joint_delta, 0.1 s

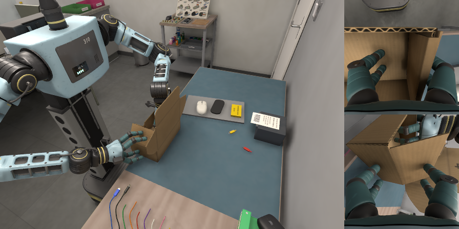R joints -17 67 -25 123 -46 12 87, 400 -140 885, 54 77 -33, 18 28 94, 85, tips 18 -50 131, 19 51 131, -19 50 131, -19 -50 131. L joints 55 24 -79 97 57 -93 -26, 417 60 820, 1 7 -100, 10 99 7, 66, tips 18 41 131, 19 -41 131, -19 -42 131, -19 41 131. Torso joints 712. Base. Camera 724 -505 1467, -32 67 -67, 92 38 -6

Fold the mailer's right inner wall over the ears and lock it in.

R525527450529514410515497t501501500i500498500m500500500r500500500 L499492491490491498504509i500492500m500502501r500500500
